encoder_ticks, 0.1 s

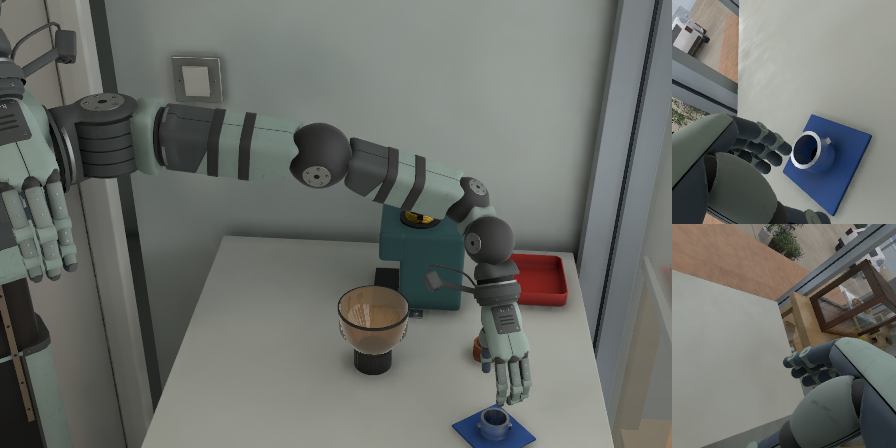R joints 153 -16 46 44 71 -54 -31, 529 15 524, 0 0 -100, 100 0 0, 81, tips 13 -10 103, 18 89 104, 3 90 105, -11 90 102. L joints 91 53 -15 29 -59 -28 -27, 503 586 62, -1 1 -100, -94 34 1, 56, tips 13 -5 105, 18 -73 106, 3 -73 106, -10 -74 102. Torso joints 824. Base. Camera 1205 -118 932, -72 45 -53, 54 84 -1
3794,1866,2567,2549,2859,1432,1694,81,13,-10,103,18,89,104,3,90,105,-11,90,102,3081,2654,1874,2374,1378,1725,1745,56,13,-5,105,18,-73,106,3,-73,106,-10,-74,102,824,0,0,2048

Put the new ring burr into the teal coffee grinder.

3794,1868,2568,2550,2858,1433,1693,81,13,-10,103,18,89,104,3,90,105,-11,90,102,3002,2664,2143,2295,1483,1535,1605,56,13,-5,105,18,-73,106,3,-74,106,-10,-74,102,824,0,0,2048
